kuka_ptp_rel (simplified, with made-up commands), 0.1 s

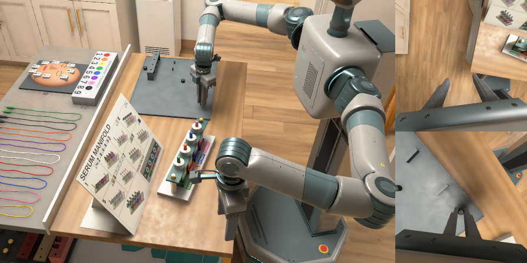R joints 72 57 -87 129 -106 87 49, 455 -267 45, 1 0 -100, -41 91 0, 18. L joints 104 70 -88 95 -84 104 -154, 553 519 278, 0 0 -100, 0 -100 0, 71. Torso joints 755. Base. Camera 754 1086 1181, -15 -71 -69, -98 19 2

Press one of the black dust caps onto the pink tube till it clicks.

R: PTP_REL {A1 1.60, A2 -3.01, A3 0.59, A4 -0.77, A5 1.79, A6 1.31, A7 2.09}
R: GRIP(0.1)
